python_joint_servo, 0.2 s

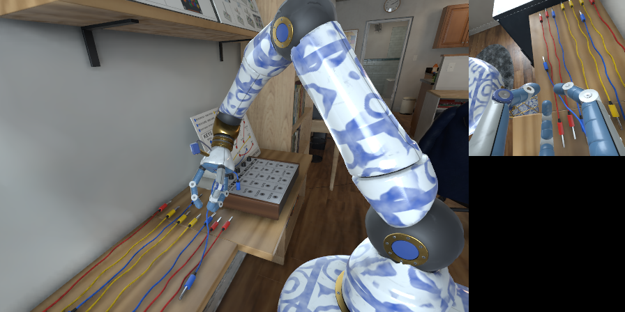R joints 7 29 -17 104 41 83 -6, 447 8 132, -17 66 -73, 76 -39 -52, 27, tips 0 -21 147, 18 11 146, -19 11 147. Torso joints 523. Base. Camera 120 356 459, 53 -76 -39, -83 -56 -4
arm.servo_j([0.126, 0.505, -0.292, 1.807, 0.713, 1.442, -0.112])
arm.gripper.move(0.027)
arm.move_thumb(0.000, -0.021, 0.147)
arm.move_index(0.018, 0.011, 0.146)
arm.move_middle(-0.019, 0.011, 0.147)
torso.move(0.523)
base.move(0.000, 0.000, 0.000)

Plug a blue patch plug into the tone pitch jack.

arm.servo_j([0.027, 0.506, -0.303, 1.880, 0.787, 1.395, 0.231])
arm.gripper.move(0.026)
arm.move_thumb(0.000, -0.021, 0.146)
arm.move_index(0.018, 0.011, 0.147)
